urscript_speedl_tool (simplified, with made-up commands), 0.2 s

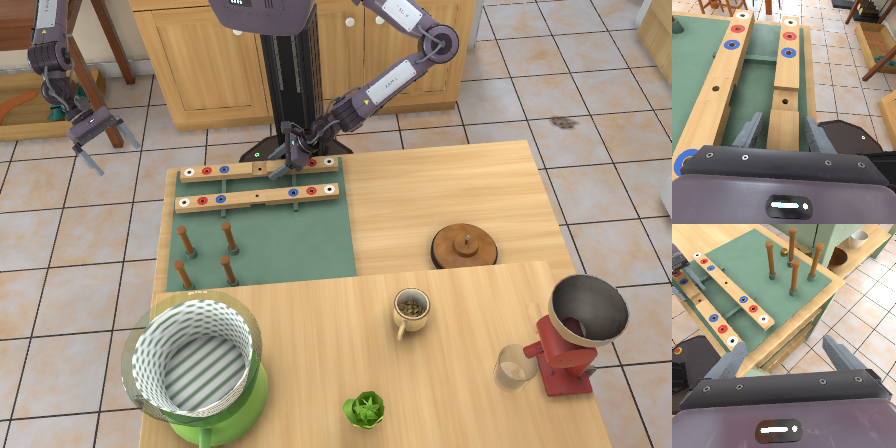R -595 1079 981, 55 71 -45, -58 -6 -81, 110. L -218 1229 1071, -75 66 -6, -8 0 100, 60. Camera 1268, -3 82 58, 100 3 0

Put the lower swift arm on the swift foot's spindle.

right: speedl(in_tool([0.000, 0.000, 0.000, 0.00, 0.00, 0.00]), a=5)
right: rq_move(0)
left: speedl(in_tool([0.001, 0.000, -0.001, 0.02, 0.02, 0.02]), a=5)
left: rq_move(209)
